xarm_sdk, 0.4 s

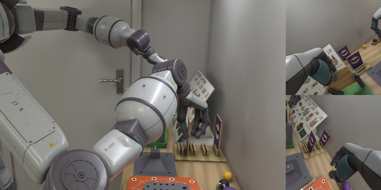R 669 -89 1018, 0 0 -100, 94 34 0, 18, tips 21 39 153, 30 77 155, 6 77 155. L 672 282 1080, 8 -3 -100, -96 28 -9, 0, tips 21 -45 153, 30 -64 154, 6 -65 155. Base. Camera 335 -972 1414, 17 95 -27, 98 -17 2
right.set_servo_cartesian([668.7, -88.6, 1017.9, 180.0, 0.2, 109.9])
right.set_gripper_position(129)
right.move_thumb(21.4, 38.9, 153.1)
right.move_index(29.7, 77.5, 154.7)
right.move_middle(5.8, 77.1, 154.6)
left.set_servo_cartesian([672.2, 282.5, 1079.5, -175.1, -0.1, -106.6])
left.set_gripper_position(0)
left.move_thumb(21.4, -45.0, 152.8)
left.move_index(29.7, -63.8, 154.4)
left.move_middle(6.4, -64.9, 154.6)
base.move(0.0, 0.0, 0.0)

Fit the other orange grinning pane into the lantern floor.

right.set_servo_cartesian([668.5, -88.6, 1018.2, 180.0, 0.2, 109.9])
right.set_gripper_position(130)
right.move_thumb(21.8, 38.6, 153.6)
right.move_index(29.7, 77.4, 154.7)
right.move_middle(5.8, 77.3, 154.7)
left.set_servo_cartesian([672.8, 282.7, 1018.5, -174.9, 0.0, -106.6])
left.move_thumb(22.5, -61.1, 147.7)
left.move_index(28.9, -52.8, 150.0)
left.move_middle(6.3, -59.3, 151.6)
base.move(0.0, -0.1, 0.0)
